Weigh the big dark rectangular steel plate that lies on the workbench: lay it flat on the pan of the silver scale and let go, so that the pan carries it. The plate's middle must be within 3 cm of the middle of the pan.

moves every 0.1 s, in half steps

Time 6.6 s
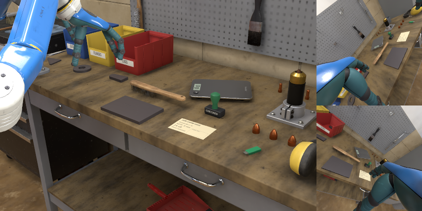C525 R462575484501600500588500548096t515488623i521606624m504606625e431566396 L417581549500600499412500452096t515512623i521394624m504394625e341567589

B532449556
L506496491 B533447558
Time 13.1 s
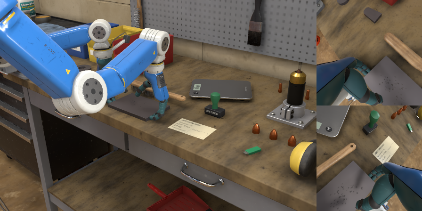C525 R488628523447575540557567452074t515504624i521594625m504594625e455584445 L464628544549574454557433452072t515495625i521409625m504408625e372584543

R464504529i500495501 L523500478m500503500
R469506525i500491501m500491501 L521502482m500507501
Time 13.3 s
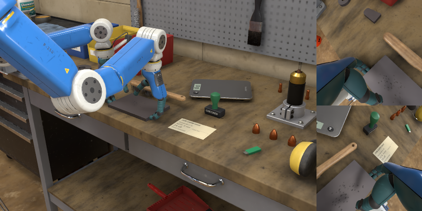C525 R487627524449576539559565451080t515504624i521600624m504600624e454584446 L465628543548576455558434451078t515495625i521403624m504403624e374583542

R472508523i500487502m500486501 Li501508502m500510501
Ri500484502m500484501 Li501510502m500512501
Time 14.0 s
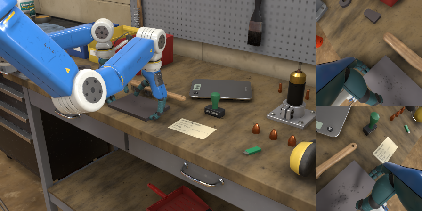C525 R488628524449577539559564450077t515504624i521596624m504597625e454584446 L465628544547577456559436451076t515496625i521405625m504405625e375583542

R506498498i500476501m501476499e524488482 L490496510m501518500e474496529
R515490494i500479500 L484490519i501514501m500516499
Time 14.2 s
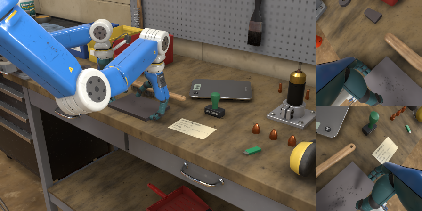C525 R489628523448576539558565451071t515504624i521590626m504590626e457582444 L464628544547576455558435451071t515496625i521410626m504410626e372582546

R522484496 L487484527
R528482504i500492499m500492499 L497482532
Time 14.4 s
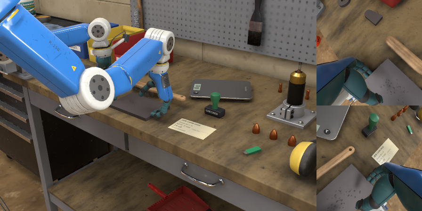C525 R492627523446574540557567453056t515504624i521575626m505575624e459581444 L462627547549574453556433452060t515496625i522420626m504421625e370582547

R533488511i500506500m500508501 L506488535498502497500i500495500m500497500
R530492513501502502500i500514500m499514501 L513492530499502498500i499490499m500489500
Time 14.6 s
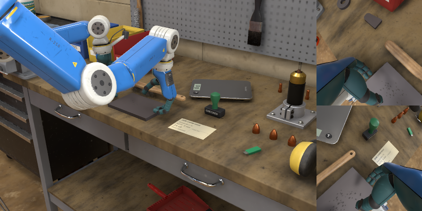C525 R494626523445573540557568453054t515504624i521573625m505574624e461579446 L463626550549573453556432452059t515496625i522422626m504423625e371581549

R520496510i500515500m500514501 L511496522i499490499m500488500
R508496504 Lm500492500
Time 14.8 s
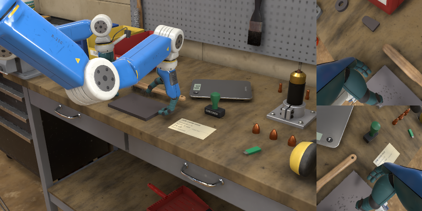C525 R497626525445573541556568453066t515504624i521585625m504586625e462578447 L465626554549573452555432452067t516496625i521413626m504414625e373580549

Rm500504500
L496496498i500499500
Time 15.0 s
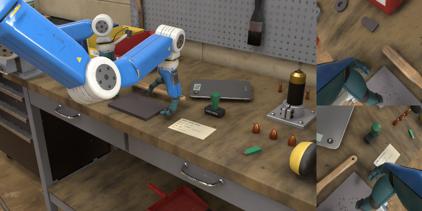C525 R498626525445573541556568453070t515504624i521589625m504589626e462577448 L465626554549573452555432452070t516495625i521411625m504411625e373580550

Ri500501500
R497500500 L499500498
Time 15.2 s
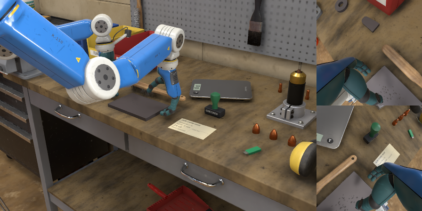C525 R498626525445573541556568453070t515504624i521589625m504590625e462577447 L464626554549573452555432452070t515496625i521411625m504411625e373580550

R493510508 L506510495
R483518515 L513518490500502500500
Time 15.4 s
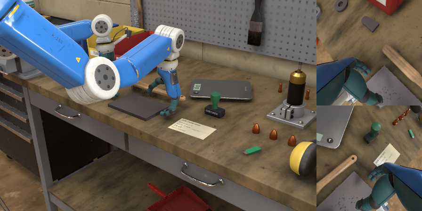C525 R498626525445573541556568453070t515504624i521589625m504590625e462578448 L465626554549573452555432452070t515496625i521411625m504411625e373580549

R474516522 L521516482
R466506525 L528506474
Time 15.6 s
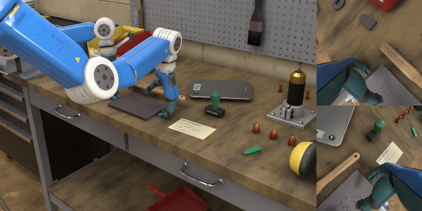C525 R495628528445573541556568453070t515504624i521588625m504590625e461578449 L467629552549573452555432452070t515496625i521412625m504411625e375579548

R463502527 L532500469
R463502530 L535502467
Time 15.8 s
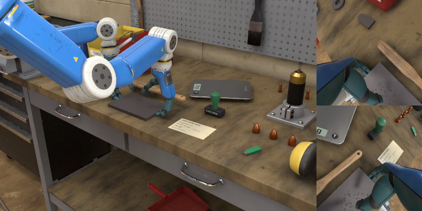C525 R493628529447574541557567452074t515504624i521593625m504594625e460578451 L469628551548574453556433451073t515496625i521408625m504407625e378578547

R463506530 L535504467
R466508528i500492502m500491501 L532506469m500507501
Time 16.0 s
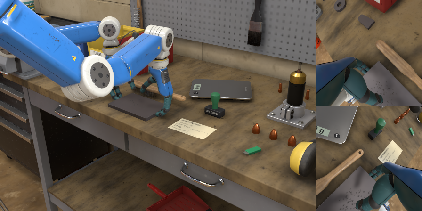C525 R492627530449576540558565451081t515504624i521600623m504600624e459578452 L470628550547576455557435450079t515496625i520402624m504401624e381577546

R467508527i500487502m500486501 L530504470i501510502m500512502
R467506527i500484503m500483501 L529502469i501513503m500515502
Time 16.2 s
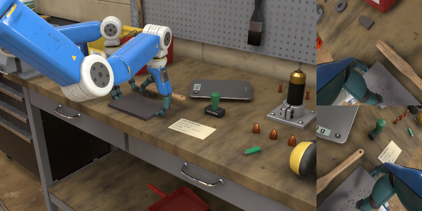C525 R491627531450577539559564450083t515504624i521602623m504602624e459578452 L471627549546577456558436450081t515496625i520400623m504399624e382576546

R469506525i499481503m500480501 Li502516503m501518502
R469506525508498511500i499478503m500477501 L526504471i502519503m501521501
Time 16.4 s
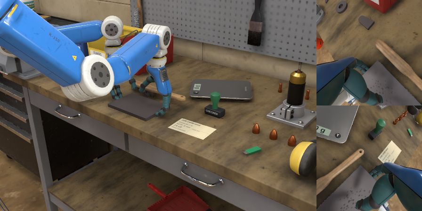C525 R491627531450577539559563450083t515504624i521602623m504602624e459578452 L471627549545578456559437449083t515496625i520399623m504398624e382576546

Ri499475503m500475501 Li502522503m501524501
Ri500473502m500472500 Li501524502m501526500
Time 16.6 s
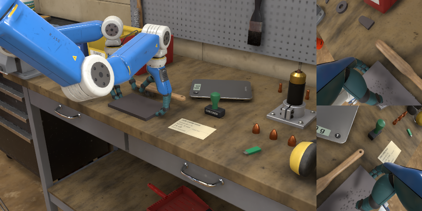C525 R491627531450578539559563449082t515504624i521601623m504602624e459578452 L471627549545578456559437449082t515496625i521399624m504399624e382576546

Ri500471502m500471500 Li501526502m501527500
R466504528i499470502m500469499 L531504467i501527502m501528499
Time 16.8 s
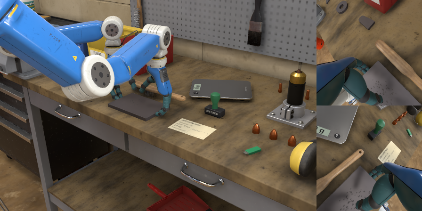C525 R492627531450578539559563449081t515504624i521600624m504600624e459578452 L471628549545578456559438449080t515496625i521401624m504400625e382576546

R463504530i499469501m500468498 Li501528502m501529499
Ri499468500m500468497 Li501529501m501530498
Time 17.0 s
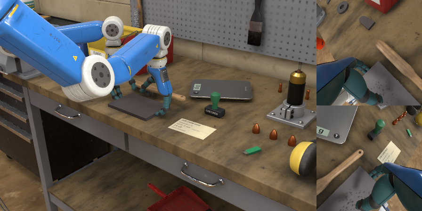C525 R492627531451578538559562449079t515504624i521598624m504599625e459578452 L471628550544579457560438449079t515496625i521402624m504402625e382576546

Ri499467500m500466497 Li501530500m501532497
Ri499466499m500465496 Li501531500m501532497
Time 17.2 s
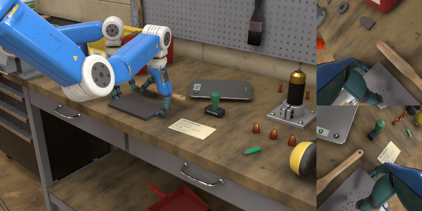C525 R492628530451578538559562449078t515504624i521597624m504598625e459578452 L470628550544579457560439449078t515496625i521404625m504403625e382576546

Ri499465499m500464495 Li501531500m501533496
Ri500464498m501464495 L533498463i501532499m501533495
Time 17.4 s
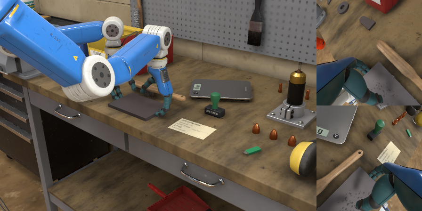C525 R492628530451578538559562449077t515504624i521596625m504596625e459578452 L470628550544579457561439449076t515496625i521405625m504404625e382576546

R458498531i500464498m501463494 L534496462i501532499m501534495
R458496534i500464497 L534492462i501532498m500534494
